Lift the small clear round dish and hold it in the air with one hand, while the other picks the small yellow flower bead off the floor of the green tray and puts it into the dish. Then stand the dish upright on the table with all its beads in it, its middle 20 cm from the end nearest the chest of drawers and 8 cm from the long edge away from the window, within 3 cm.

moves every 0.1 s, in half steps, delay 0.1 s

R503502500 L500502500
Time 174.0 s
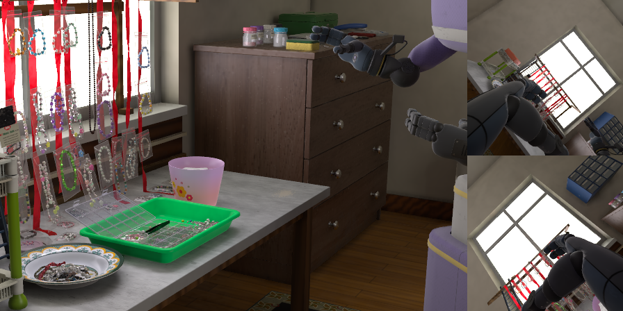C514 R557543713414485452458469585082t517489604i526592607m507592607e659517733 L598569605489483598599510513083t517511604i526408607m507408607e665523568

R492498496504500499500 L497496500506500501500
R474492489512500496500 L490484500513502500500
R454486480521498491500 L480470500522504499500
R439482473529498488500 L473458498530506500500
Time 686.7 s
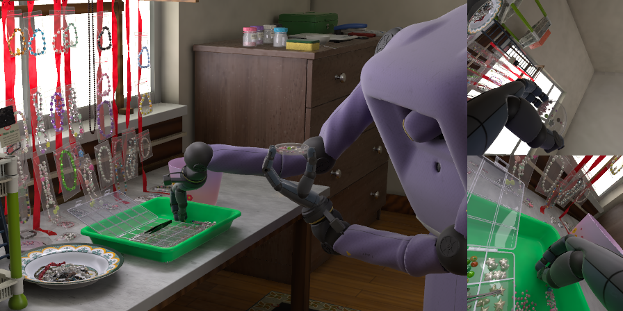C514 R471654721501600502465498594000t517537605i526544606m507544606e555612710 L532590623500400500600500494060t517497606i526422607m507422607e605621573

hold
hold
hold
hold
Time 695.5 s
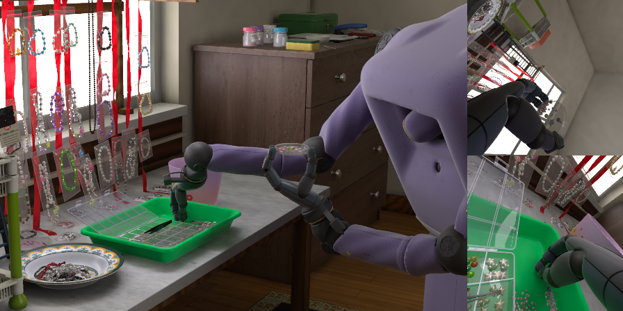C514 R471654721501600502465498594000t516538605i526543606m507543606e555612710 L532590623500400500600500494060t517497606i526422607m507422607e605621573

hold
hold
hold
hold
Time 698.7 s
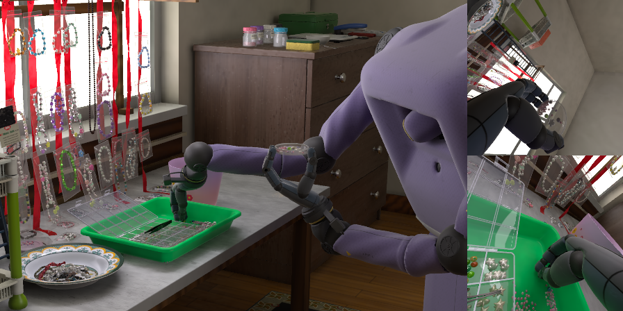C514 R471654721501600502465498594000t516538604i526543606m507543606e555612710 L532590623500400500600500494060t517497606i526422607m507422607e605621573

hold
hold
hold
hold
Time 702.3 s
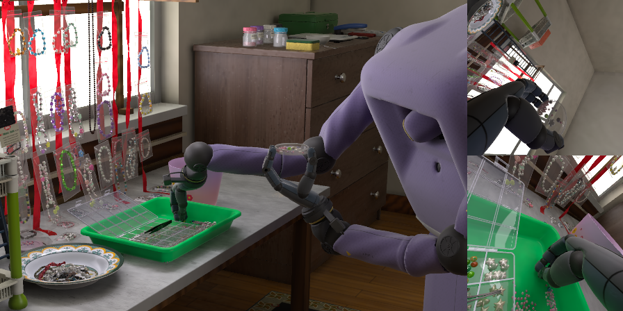C514 R471654721501600502465498594000t516538604i526543606m507543606e555612710 L532590623500400500600500494060t517497606i526422607m507422607e605621573

hold
hold
hold
hold
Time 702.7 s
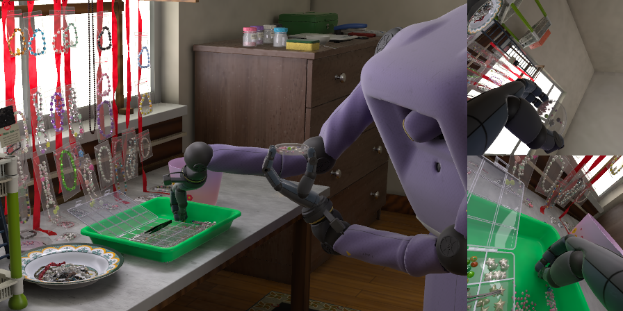C514 R471654721501600502465498594000t516538604i526543606m507543606e555612710 L532590623500400500600500494060t517497606i526422607m507422607e605621573

hold
hold
hold
hold
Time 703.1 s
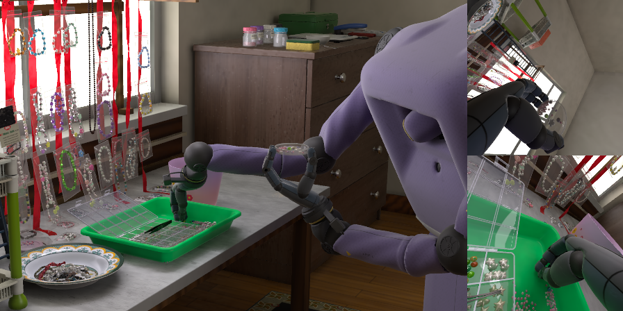C514 R471654721501600502465498594000t516538604i526543606m507543606e555612710 L532590623500400500600500494060t517497606i526422607m507422607e605621573

hold
hold
hold
Lt502489501
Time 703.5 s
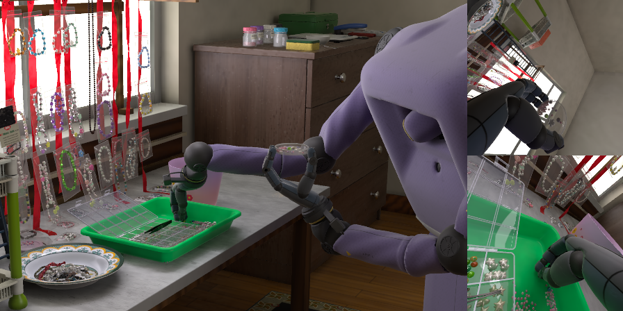C514 R471654721501600502465498594000t516538604i526543606m507543606e555612710 L532590623500400500600500494060t517497606i526422607m507422607e605621573

hold
hold
hold
hold
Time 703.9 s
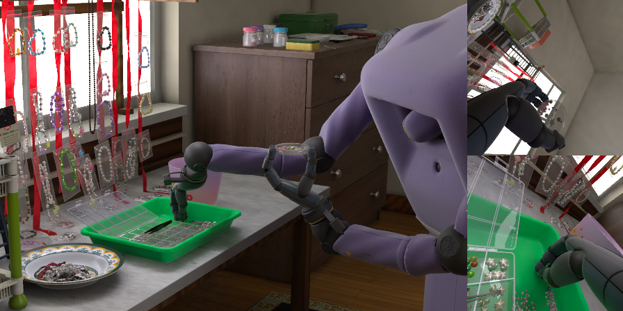C514 R471654721501600502465498594000t516538604i526543606m507543606e555612710 L532590623500400500600500494060t518497606i526422607m507422607e605621573

Lt499489500
hold
Rt503516493
Rt504520490i500486492m500493496
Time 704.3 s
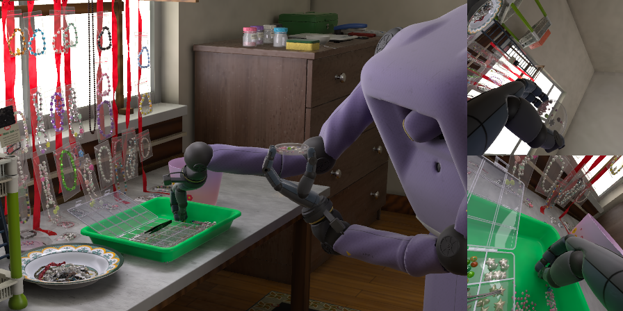C514 R471654721501600502465498594000t516538604i526543606m507543606e555612710 L532590623500400500600500494060t518497606i526422607m507422607e605621573

Ri500486491
Rt504521489
hold
hold
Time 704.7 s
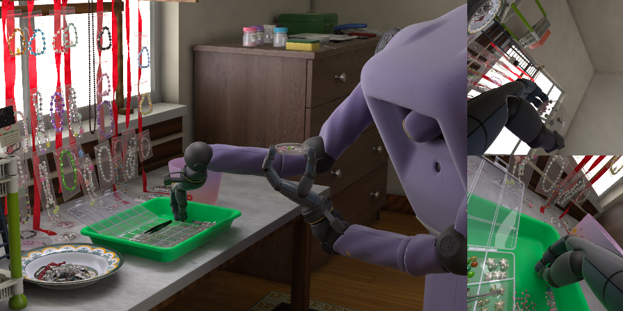C514 R471654721501600502465498594000t516538604i526543606m507543606e555612710 L532590623500400500600500494060t517497606i526422607m507422607e605621573

hold
hold
hold
hold
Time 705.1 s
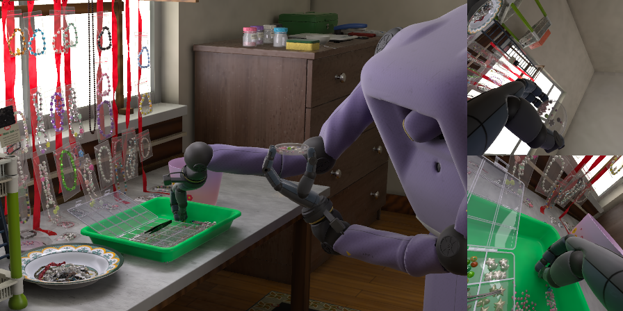C514 R471654721501600502465498594000t516539604i526543606m507543606e555612710 L532590623500400500600500494060t517497606i526422607m507422607e605621573

hold
hold
hold
hold
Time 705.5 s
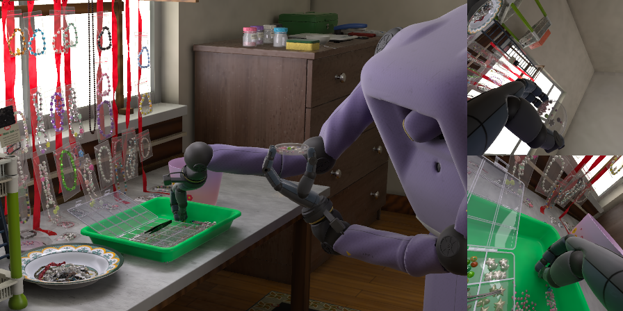C514 R471654721501600502465498594000t516539604i526543606m507543606e555612710 L532590623500400500600500494060t517497606i526422607m507422607e605621573

hold
hold
hold
hold
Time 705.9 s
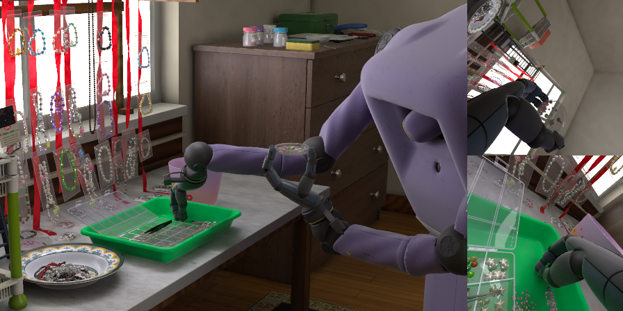C514 R471654721501600502465498594000t516539604i526543606m507543606e555612710 L532590623500400500600500494060t517497606i526422607m507422607e605621573

hold
hold
hold
hold
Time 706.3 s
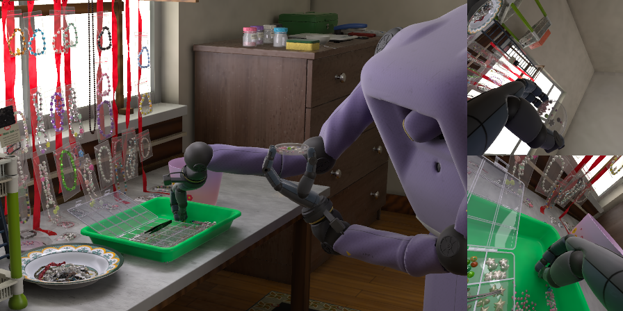C514 R471654721501600502465498594000t516539604i526543606m507543606e555612710 L532590623500400500600500494060t517497606i526422607m507422607e605621573

hold
hold
hold
hold
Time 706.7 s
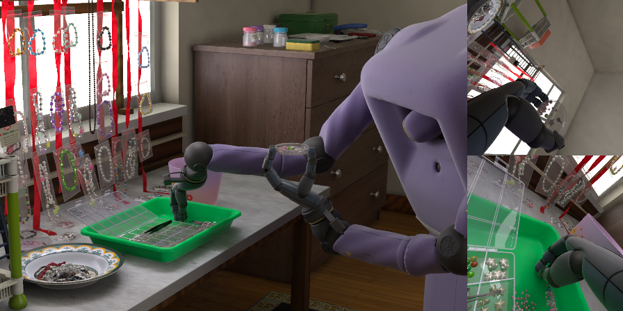C514 R471654721501600502465498594000t516539604i526543606m507543606e555612710 L532590623500400500600500494060t517497606i526422607m507422607e605621573

hold
hold
hold
Lt499489500
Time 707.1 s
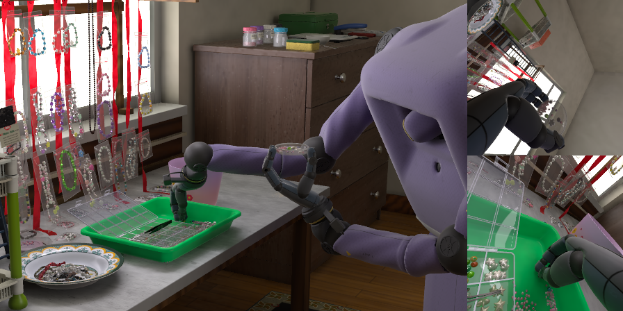C514 R471654721501600502465498594000t516539604i526543606m507543606e555612710 L532590623500400500600500494060t517497606i526422607m507422607e605621573

hold
hold
hold
hold
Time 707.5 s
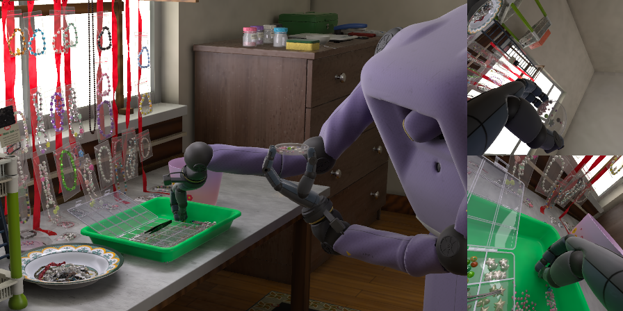C514 R471654721501600502465498594000t516539604i526543606m507543606e555612710 L532590623500400500600500494060t517497606i526422607m507422607e605621573

hold
hold
hold
hold
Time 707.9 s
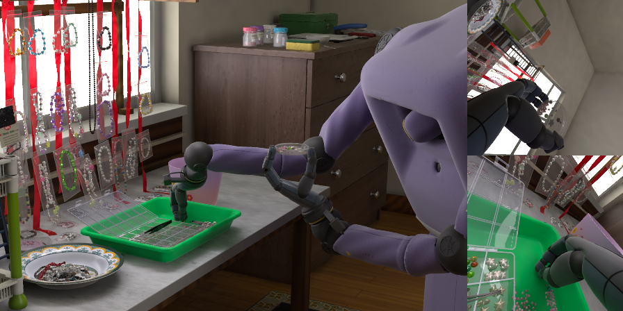C514 R471654721501600502465498594000t516539604i526543606m507543606e555612710 L532590623500400500600500494060t517497606i526422607m507422607e605621573

hold
hold
hold
hold
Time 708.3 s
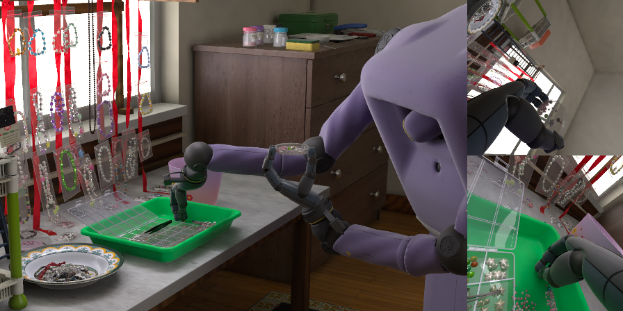C514 R471654721501600502465498594000t516539604i526543606m507543606e555612710 L532590623500400500600500494060t517497606i526422607m507422607e605621573

hold
hold
hold
hold
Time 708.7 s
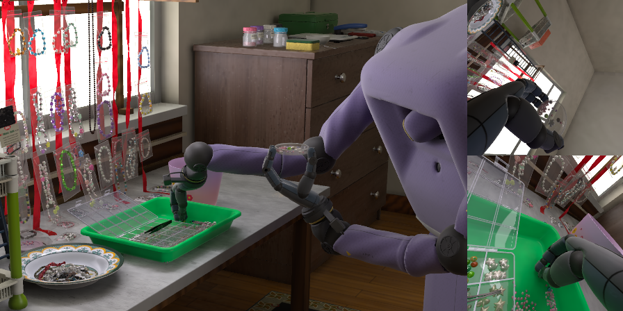C514 R471654721501600502465498594000t516539604i526543606m507543606e555612710 L532590623500400500600500494060t517497606i526422607m507422607e605621573

hold
hold
hold
hold
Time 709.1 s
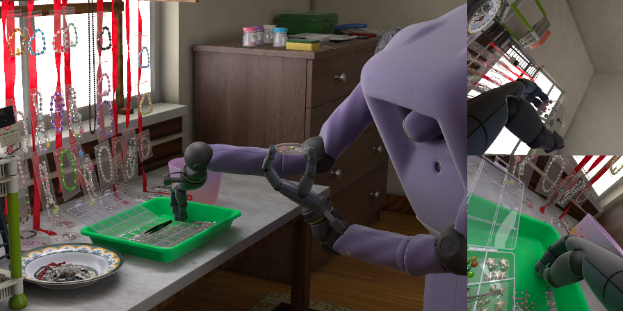C514 R471654721501600502465498594000t516539604i526543606m507543606e555612710 L532590623500400500600500494060t517497606i526422607m507422607e605621573

hold
hold
hold
hold
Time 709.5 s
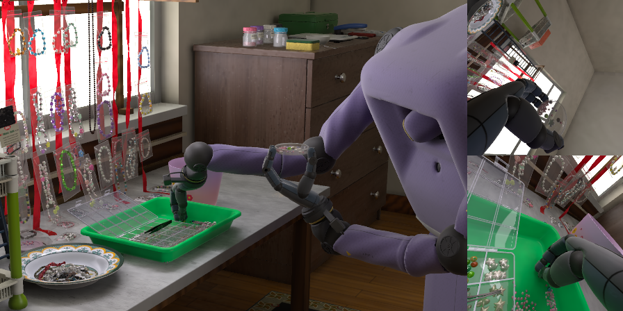C514 R471654721501600502465498594000t516539604i526543606m507543606e555612710 L532590623500400500600500494060t517497606i526422607m507422607e605621573

hold
hold
Lt501489500
hold
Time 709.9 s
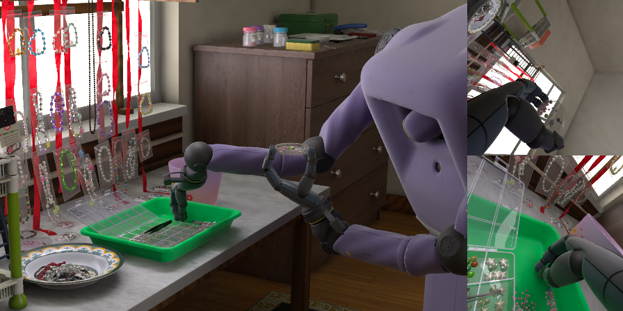C514 R471654721501600502465498594000t516539604i526543606m507543606e555612710 L532590623500400500600500494060t517497606i526422607m507422607e605621573

hold
hold
hold
hold
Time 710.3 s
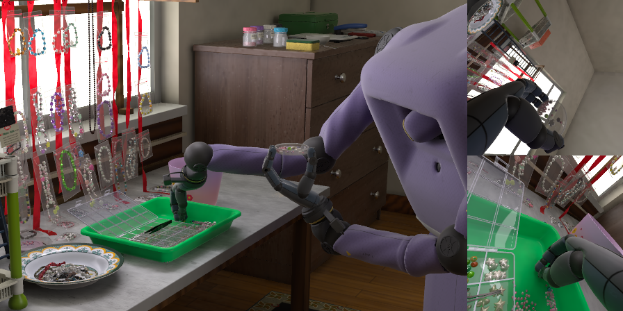C514 R471654721501600502465498594000t516539604i526543606m507543606e555612710 L532590623500400500600500494060t517497606i526422607m507422607e605621573

hold
hold
hold
hold
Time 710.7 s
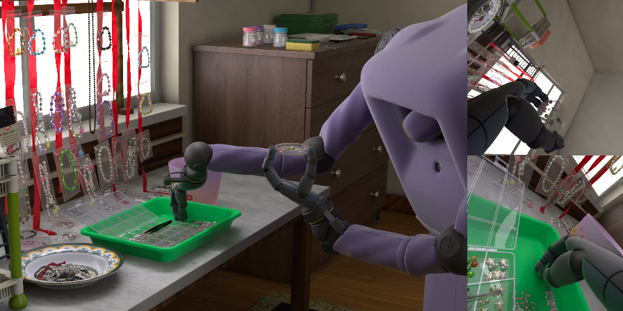C514 R471654721501600502465498594000t516539604i526543606m507543606e555612710 L532590623500400500600500494060t517497606i526422607m507422607e605621573

hold
hold
hold
hold
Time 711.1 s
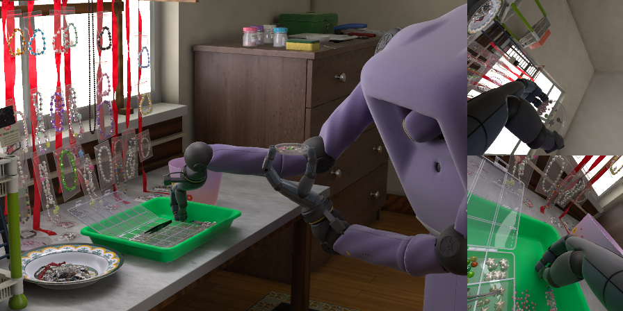C514 R471654721501600502465498594000t516539604i526543606m507543606e555612710 L532590623500400500600500494060t517497606i526422607m507422607e605621573

hold
hold
hold
hold
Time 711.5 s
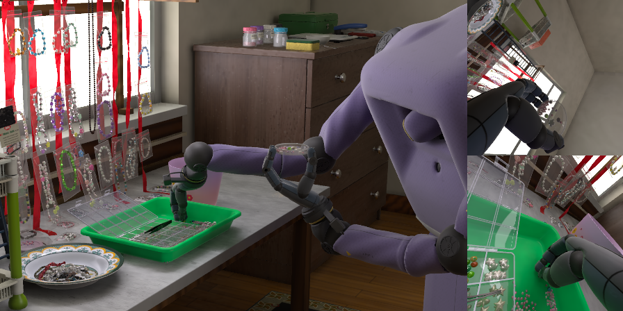C514 R471654721501600502465498594000t516539604i526543606m507543606e555612710 L532590623500400500600500494060t517497606i526422607m507422607e605621573

hold
hold
hold
hold
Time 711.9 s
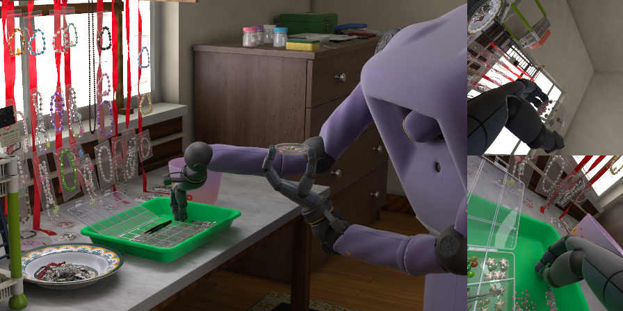C514 R471654721501600502465498594000t516539604i526543606m507543606e555612710 L532590623500400500600500494060t517497606i526422607m507422607e605621573

hold
Rt505525486i500483489m500491495
hold
hold
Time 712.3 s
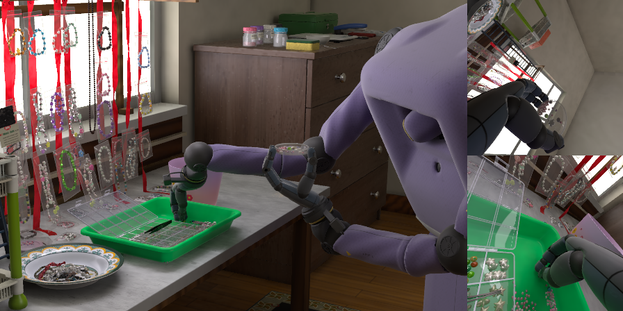C514 R471654721501600502465498594000t516539604i526543606m507543606e555612710 L532590623500400500600500494060t517497606i526422607m507422607e605621573

hold
hold
hold
hold
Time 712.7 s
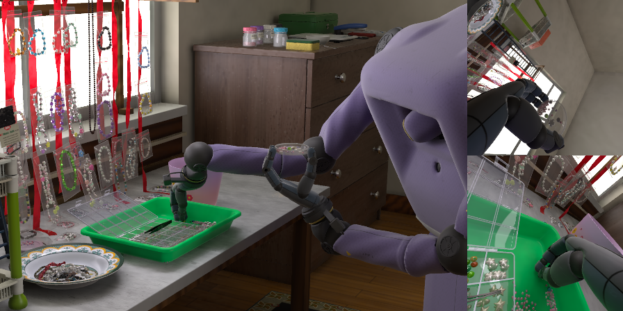C514 R471654721501600502465498594000t516539604i526543606m507543606e555612710 L532590623500400500600500494060t517497606i526422607m507422607e605621573

hold
hold
hold
hold
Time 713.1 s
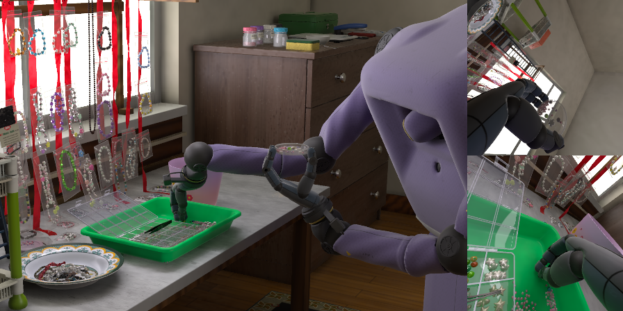C514 R471654721501600502465498594000t516539604i526543606m507543606e555612710 L532590623500400500600500494060t517497606i526422607m507422607e605621573

hold
hold
hold
hold
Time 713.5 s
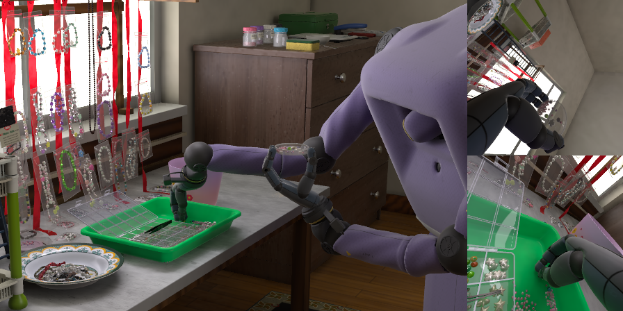C514 R471654721501600502465498594000t516539604i526543606m507543606e555612710 L532590623500400500600500494060t517497606i526422607m507422607e605621573

hold
hold
hold
hold
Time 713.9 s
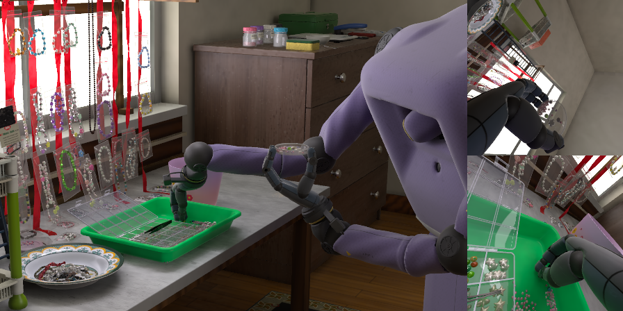C514 R471654721501600502465498594000t516539604i526543606m507543606e555612710 L532590623500400500600500494060t517497606i526422607m507422607e605621573

hold
hold
hold
hold
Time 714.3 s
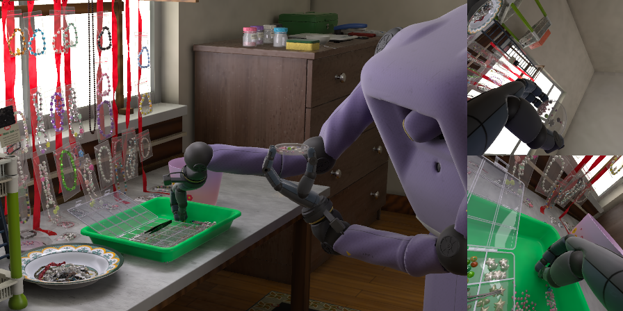C514 R471654721501600502465498594000t516539604i526543606m507543606e555612710 L532590623500400500600500494060t517497606i526422607m507422607e605621573

hold
hold
hold
hold
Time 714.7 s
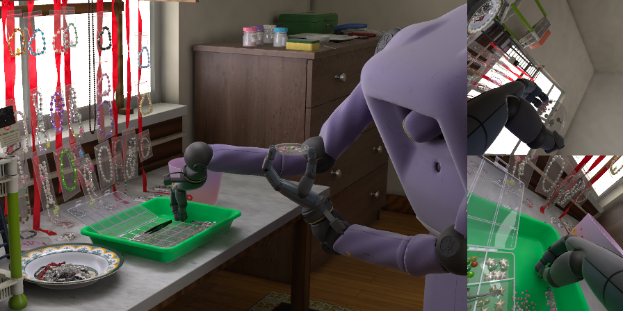C514 R471654721501600502465498594000t516539604i526543606m507543606e555612710 L532590623500400500600500494060t517497606i526422607m507422607e605621573

hold
hold
hold
hold
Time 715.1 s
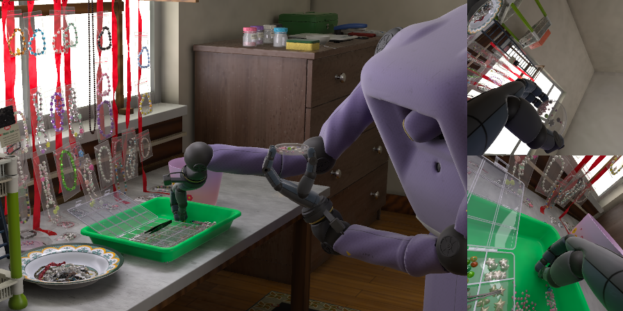C514 R471654721501600502465498594000t516539604i526543606m507543606e555612710 L532590623500400500600500494060t517497606i526422607m507422607e605621573

hold
hold
hold
hold
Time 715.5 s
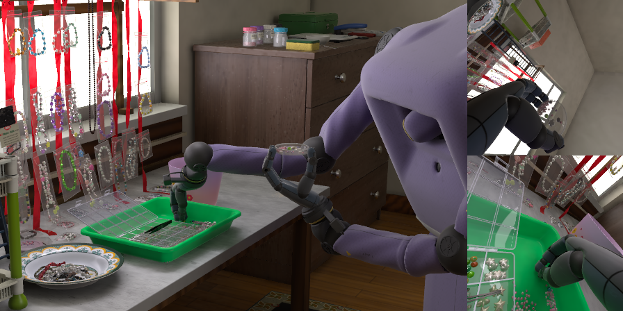C514 R471654721501600502465498594000t516539604i526543606m507543606e555612710 L532590623500400500600500494060t517497606i526422607m507422607e605621573

hold
hold
hold
hold
